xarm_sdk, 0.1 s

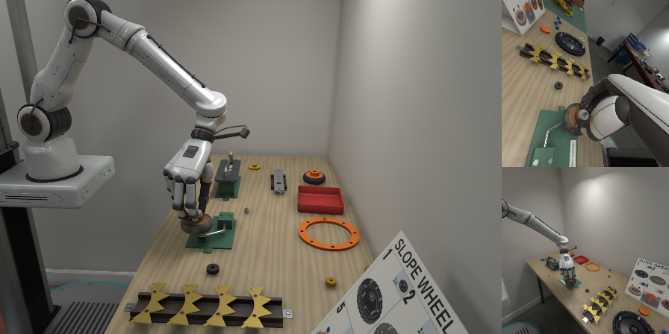R 565 -203 920, 1 0 -100, -38 -92 0, 27, tips 22 43 176, 34 92 178, 9 92 177, -14 57 85, -30 58 77. Base. Camera 744 -1102 1403, -3 93 -36, 100 4 1
arm.set_servo_cartesian([564.7, -203.3, 919.9, -179.9, -0.7, -22.5])
arm.set_gripper_position(169)
arm.move_thumb(21.7, 43.3, 176.4)
arm.move_index(33.6, 91.9, 177.9)
arm.move_middle(8.6, 91.6, 177.3)
arm.move_ring(-13.6, 57.4, 85.3)
arm.move_little(-30.0, 57.6, 76.7)
base.move(0.0, 0.0, 0.0)

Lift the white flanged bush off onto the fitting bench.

arm.set_servo_cartesian([564.7, -203.2, 924.7, -179.9, -0.7, -22.5])
arm.set_gripper_position(77)
arm.move_thumb(22.4, 54.0, 173.5)
arm.move_index(32.8, 87.4, 176.7)
arm.move_middle(8.6, 87.0, 175.5)
arm.move_ring(-14.1, 58.4, 81.3)
arm.move_little(-30.0, 58.5, 73.7)
base.move(-0.1, 0.2, 0.0)
